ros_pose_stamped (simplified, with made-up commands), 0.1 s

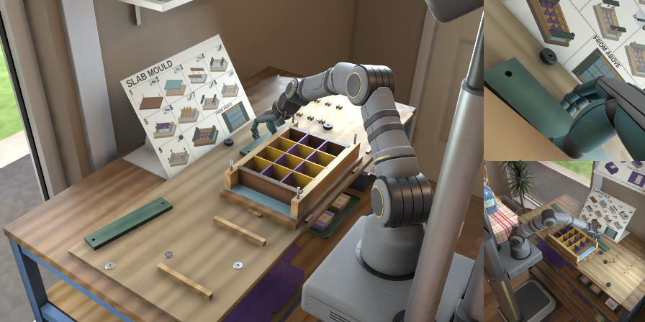R 572 -263 27, 0 0 -100, 100 -4 0, 44, tips 13 10 104, 18 66 105, 3 67 105. Base. Camera -187 883 879, 49 -67 -56, -81 -59 -1
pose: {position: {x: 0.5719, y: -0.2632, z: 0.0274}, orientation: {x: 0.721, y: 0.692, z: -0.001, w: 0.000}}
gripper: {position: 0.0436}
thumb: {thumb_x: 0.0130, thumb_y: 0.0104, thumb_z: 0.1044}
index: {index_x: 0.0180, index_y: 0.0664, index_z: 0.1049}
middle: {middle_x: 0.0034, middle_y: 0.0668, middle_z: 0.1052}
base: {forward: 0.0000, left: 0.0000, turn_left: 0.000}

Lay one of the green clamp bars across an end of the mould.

pose: {position: {x: 0.5719, y: -0.2633, z: 0.0401}, orientation: {x: 0.721, y: 0.693, z: -0.001, w: 0.000}}
gripper: {position: 0.0290}
thumb: {thumb_x: 0.0131, thumb_y: 0.0217, thumb_z: 0.1028}
index: {index_x: 0.0179, index_y: 0.0603, index_z: 0.1041}
middle: {middle_x: 0.0034, middle_y: 0.0622, middle_z: 0.1045}
